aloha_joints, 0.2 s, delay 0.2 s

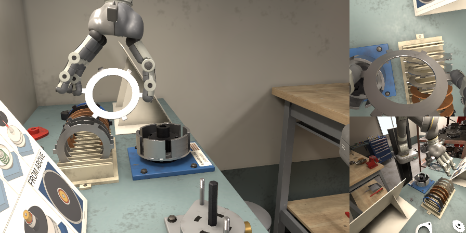R joints 9 25 6 83 -12 82 -43, 661 15 200, 7 23 -97, 98 18 11, 126, tips 0 -78 176, 30 95 176, 0 71 178, -30 97 176. Torso joints 690. Base. Camera 424 640 332, 16 -95 -29, -99 -16 -2
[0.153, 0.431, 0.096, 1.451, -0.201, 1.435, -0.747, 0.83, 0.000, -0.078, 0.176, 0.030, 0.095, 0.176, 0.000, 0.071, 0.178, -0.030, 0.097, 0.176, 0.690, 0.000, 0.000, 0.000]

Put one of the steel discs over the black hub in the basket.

[0.382, 0.414, 0.127, 1.561, 0.053, 1.528, -0.990, 0.73, 0.000, -0.067, 0.179, 0.030, 0.095, 0.177, 0.000, 0.056, 0.180, -0.030, 0.097, 0.176, 0.690, 0.000, 0.000, 0.001]
